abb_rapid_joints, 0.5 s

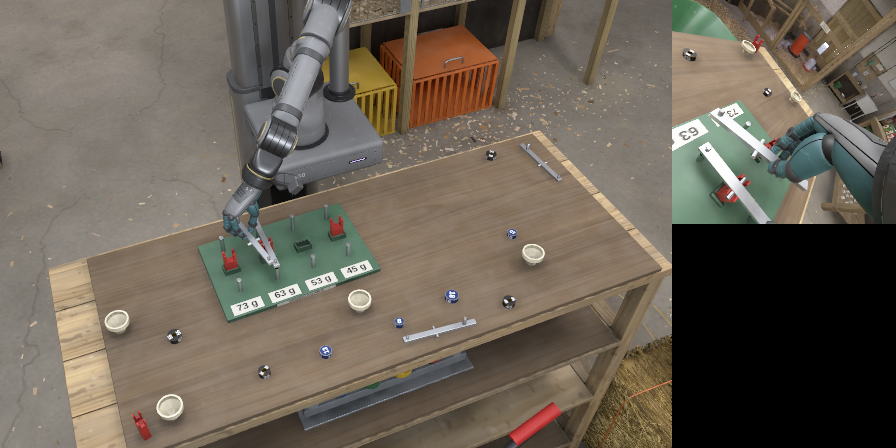R joints -31 24 -64 108 -8 39 58, 432 -248 122, 0 4 -100, 17 -98 -4, 6, tips 11 27 105, 21 45 106, 5 46 105. Torso joints 532. Base. Camera 1423 -440 1160, -65 26 -72, 37 93 -1
MoveAbsJ [-30.6,24.1,-64.4,107.8,-7.9,39.1,58.2], vmax, fine, tool0;
g_MoveTo 6.4;
Set_thumb [11.4,26.5,104.8];
Set_index [20.7,45.0,105.7];
Set_middle [4.7,46.1,105.0];
Set_torso [532.2];
Set_base [0.0,0.0,0.0];

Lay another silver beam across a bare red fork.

MoveAbsJ [-20.7,29.6,-62.1,106.0,-3.1,38.1,58.6], vmax, fine, tool0;
g_MoveTo 0.0;
Set_thumb [14.2,48.5,96.9];
Set_index [17.6,34.3,101.3];
Set_middle [4.7,38.1,100.5];
Set_base [0.0,-0.1,0.0];
